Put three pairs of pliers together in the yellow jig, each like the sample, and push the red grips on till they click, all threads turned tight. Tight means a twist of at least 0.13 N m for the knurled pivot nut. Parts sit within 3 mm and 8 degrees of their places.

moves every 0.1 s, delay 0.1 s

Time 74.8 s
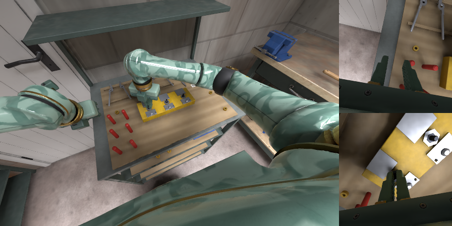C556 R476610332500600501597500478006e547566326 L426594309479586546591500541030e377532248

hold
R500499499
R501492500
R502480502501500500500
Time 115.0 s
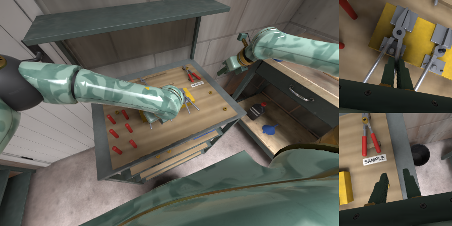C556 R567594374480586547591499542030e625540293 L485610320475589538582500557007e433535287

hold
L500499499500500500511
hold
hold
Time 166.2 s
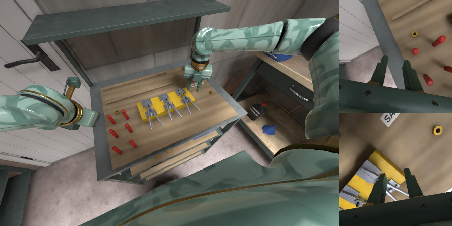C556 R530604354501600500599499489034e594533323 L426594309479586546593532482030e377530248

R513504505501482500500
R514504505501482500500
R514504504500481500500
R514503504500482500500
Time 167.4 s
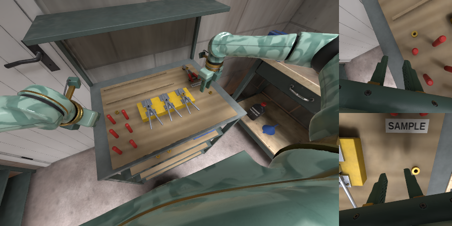C556 R547610361501600500576500565034e603539317 L426594309479586546593532482030e377530248

R514503505501482500500
R513503504501482500500
R513504504500482499500
R512503504500484499500
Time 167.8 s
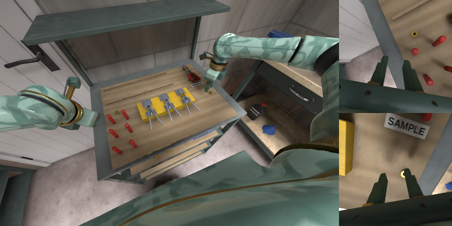C556 R553612363501600500556500583034e606540315 L426594309479586546593532482030e377530248

R510502503500486500500
R508502502501490500500
R505501501501493500500
R503500501
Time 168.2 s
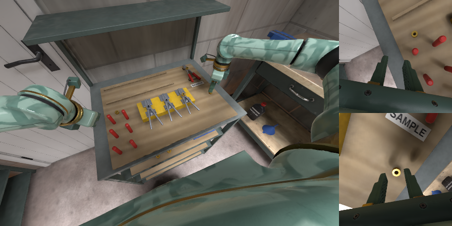C556 R558613364501600500537499593034e607541314 L426594309479586546593532482030e377530248

R501500500500499500500
hold
hold
R500506498
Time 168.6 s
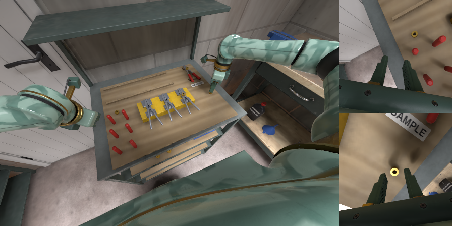C556 R558613364501600500534499594034e607542314 L426594309479586546593532482030e377530248

R501513497
R501515498
R501512499
R500507499
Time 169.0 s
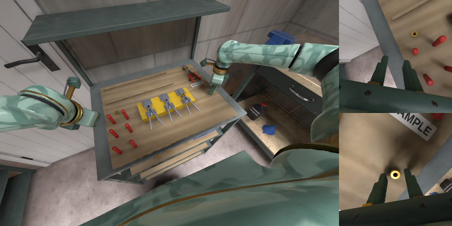C556 R558618364501600500534499594034e607543314 L426594309479586546593532482030e377530248

hold
R500500500
R500500500500500500466
hold
hold
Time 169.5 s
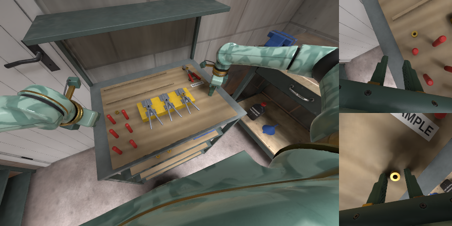C556 R558620364501600500534499594030e607544314 L426594309479586546593532482030e377530248

hold
hold
hold
R496486497500498500500
R489475495500494500500
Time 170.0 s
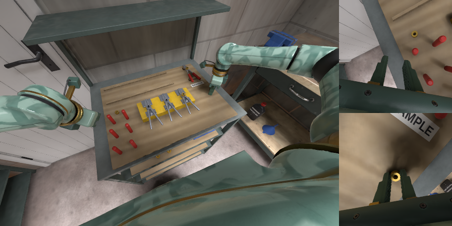C556 R558619363501600500534499594019e607544314 L426594309479586546593532482030e377530248

R477475491500489500500
R466484486499484500500e488492510
R462488485499481500500
R461488485500480500500
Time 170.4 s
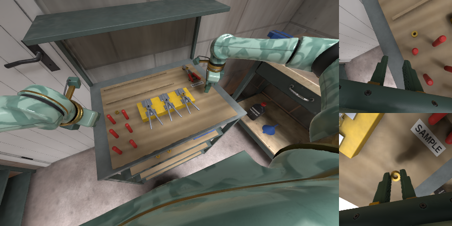C556 R547610359501600500516500599019e605541316 L426594309479586546593532482030e377530248

R461488484500480500500
R461489484500481500500
R461489484500481500500
R461490484500481500500
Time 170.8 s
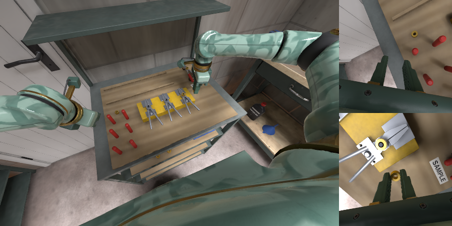C556 R531606353501600500488500599019e596539321 L426594309479586546593532482030e377530248

R461493484500481500500
R461497485500481500500
R461500485500481500500
R462500485500481500500
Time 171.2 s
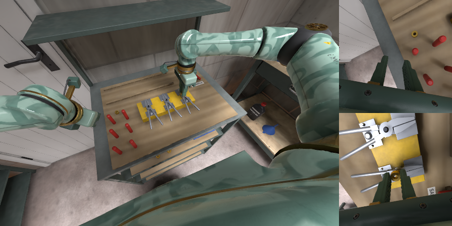C556 R514603347502600501460500592019e585538327 L426594309479586546593532482030e377530248

R465500486500482501500
R470500488500485501500
R478501491500489500500
R485502494500493500500
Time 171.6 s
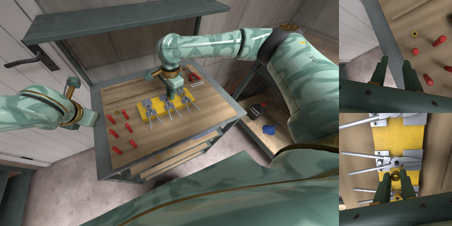C556 R500604341501600501439500580019e572540330 L426594309479586546593532482030e377530248

R493502497
R498500499500499500500
hold
hold
R499503500500500501500
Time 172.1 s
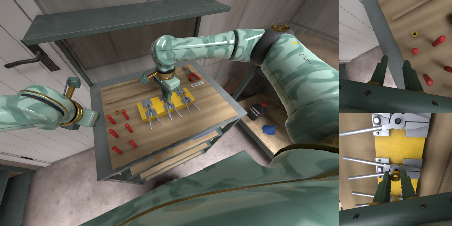C556 R497604340501600500436501577019e568540331 L426594309479586546593532482030e377530248

R499507500
R500508500
R500507500
R500504499
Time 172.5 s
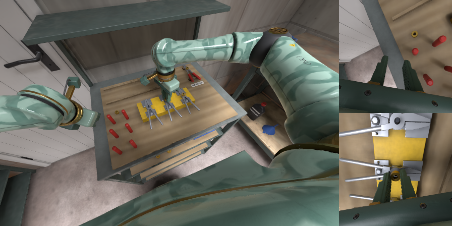C556 R497607340501600500436500577019e568542331 L426594309479586546593532482030e377530248

hold
hold
hold
R500501499500520500500
